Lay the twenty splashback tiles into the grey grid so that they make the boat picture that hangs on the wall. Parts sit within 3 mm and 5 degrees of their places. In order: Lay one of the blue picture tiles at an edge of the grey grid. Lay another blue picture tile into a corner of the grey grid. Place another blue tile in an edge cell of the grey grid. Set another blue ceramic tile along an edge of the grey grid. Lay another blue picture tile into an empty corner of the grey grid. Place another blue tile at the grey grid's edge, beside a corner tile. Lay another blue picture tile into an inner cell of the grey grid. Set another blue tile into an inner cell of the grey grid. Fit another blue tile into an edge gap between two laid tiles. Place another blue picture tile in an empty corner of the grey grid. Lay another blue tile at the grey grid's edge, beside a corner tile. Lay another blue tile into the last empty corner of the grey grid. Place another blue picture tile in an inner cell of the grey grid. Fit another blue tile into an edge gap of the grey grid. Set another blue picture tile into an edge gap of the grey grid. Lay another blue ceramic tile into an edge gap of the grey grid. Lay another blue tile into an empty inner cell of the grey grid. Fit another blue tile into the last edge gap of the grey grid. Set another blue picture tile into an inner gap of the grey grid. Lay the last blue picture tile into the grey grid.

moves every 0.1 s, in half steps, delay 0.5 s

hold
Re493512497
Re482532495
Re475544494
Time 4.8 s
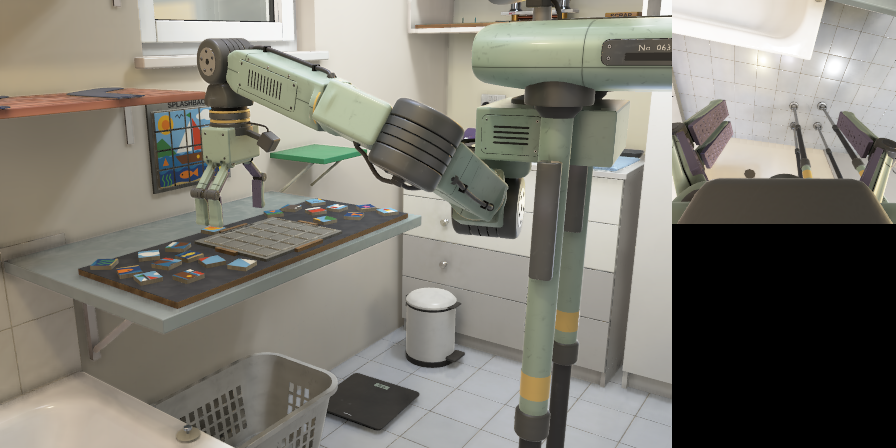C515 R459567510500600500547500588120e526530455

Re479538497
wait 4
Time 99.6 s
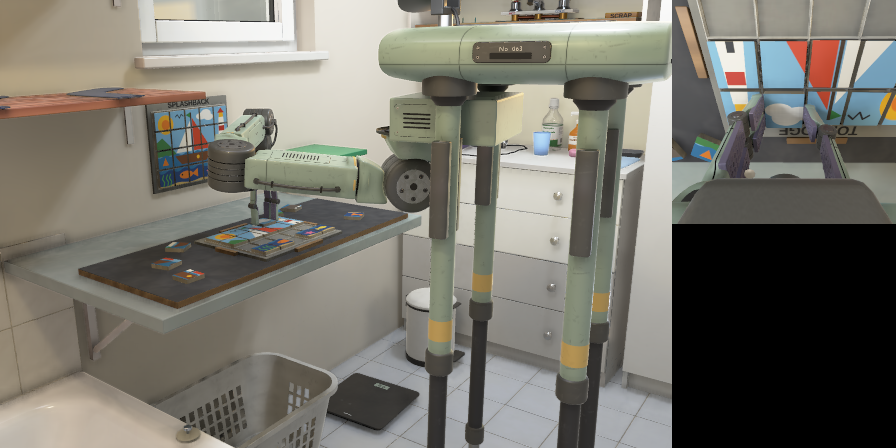C515 R451608672500600500438500421046e447559582

hold
R500498500
R500488500
R501478502
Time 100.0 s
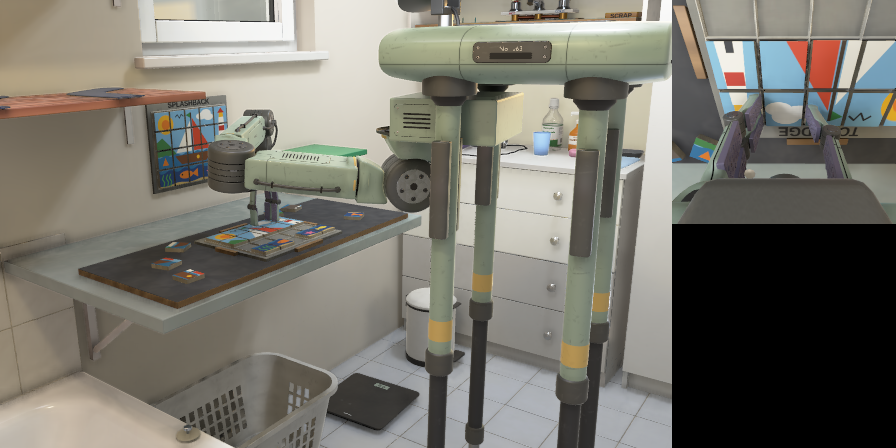C515 R451609672500600500438500421057e447559582

R503474512500498500500
R508478528500496500500e504478528
R514486552500492500500
R521494574500488500500
R527502592500486500500
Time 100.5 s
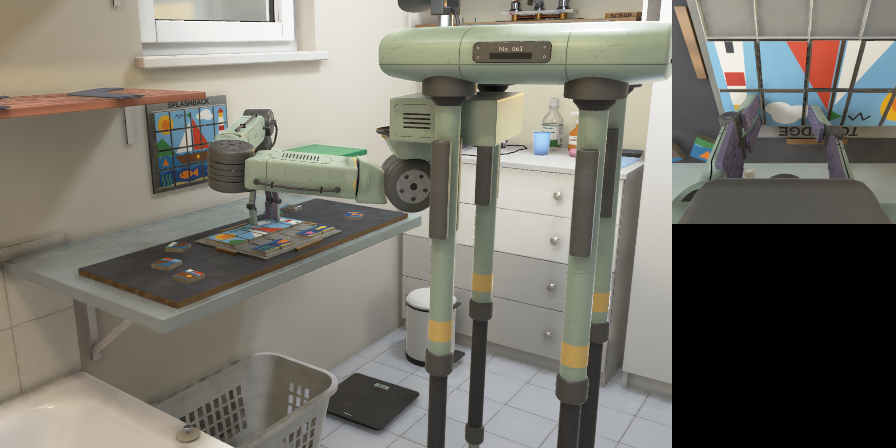C515 R451608672500600500438500421059e447558582

R528502601500484500500e522492598
R530500604500484500500
R530498604501484502500
R530500604501484502500
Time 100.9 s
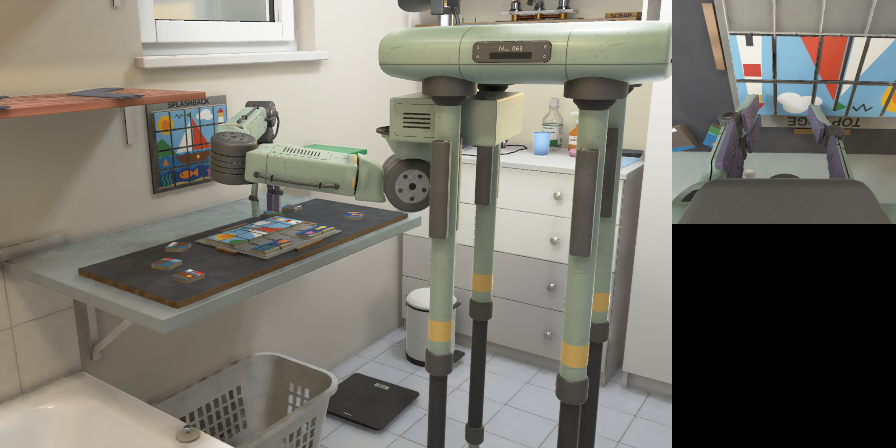C515 R452604675500600500440500420059e448555588

R529502602501484502500e548498595
R524510587503486501500e545498583
R519516571503490501500
R509518544501494502500
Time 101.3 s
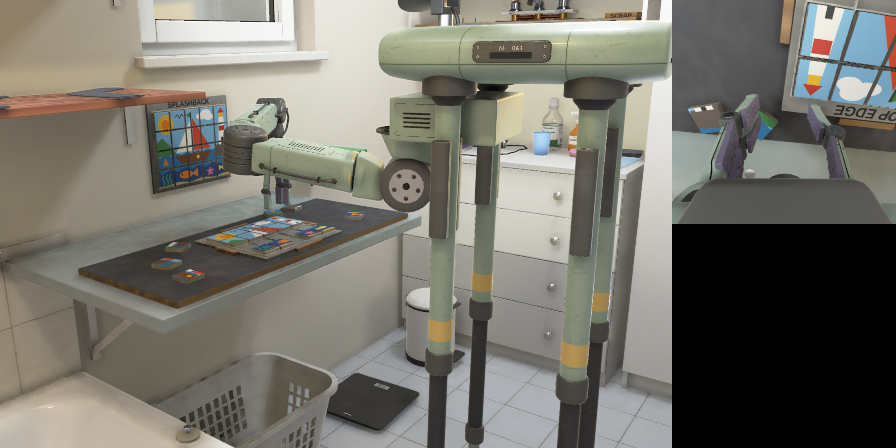C515 R458603697501600499450500413059e452554608

R506516525501496502500
R502510511
hold
hold
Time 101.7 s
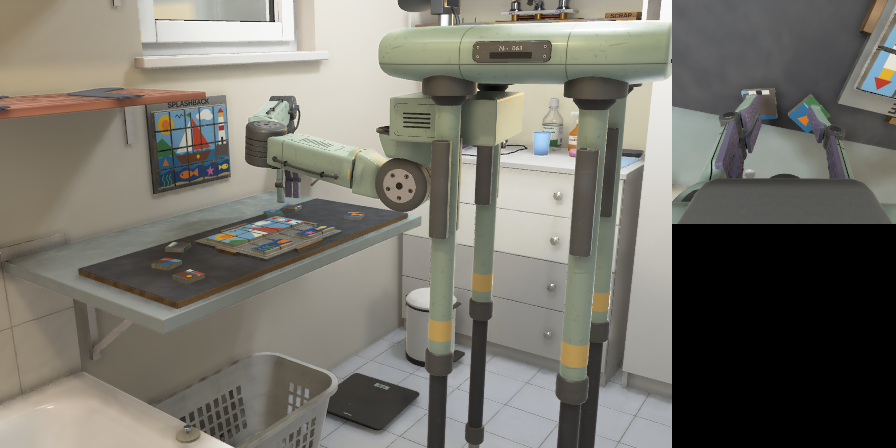C515 R464604718501600499460500408059e461554629

hold
R500514500
R502526499
R502526499
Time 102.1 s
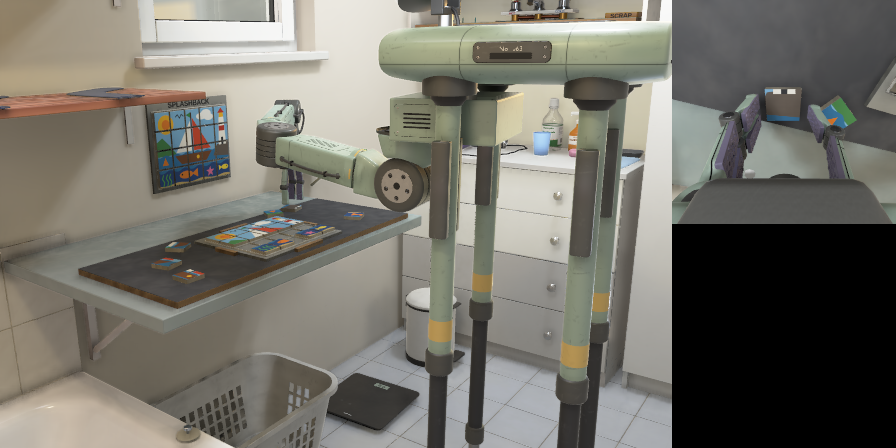C515 R466607724500600499463500407059e465556635

R500516500502502499481
hold
R500502500500500500500
hold
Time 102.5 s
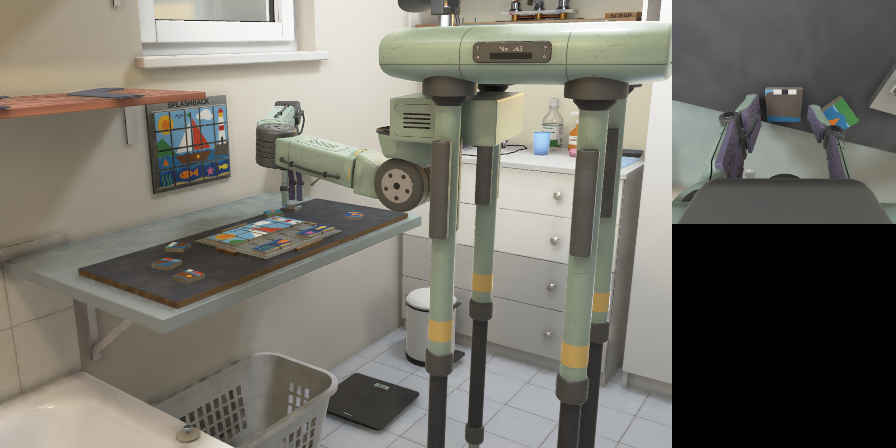C515 R466609724500600500463500407059e465556635

hold
hold
R500498500500500500492
R500488500
